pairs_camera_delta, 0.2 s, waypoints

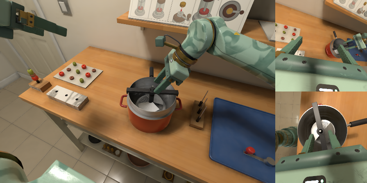R 73 -23 469, -47 57 67, 9 -73 68, 43. L -244 -166 359, 51 -4 86, 84 22 -49, 110. Base. Camera 1392, 0 -68 -73

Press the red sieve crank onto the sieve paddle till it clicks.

R: position x=+37 y=-4 z=-13 rotation rx=+0.0 ry=+4.5 rz=+2.6 | L: position x=+1 y=+0 z=+0
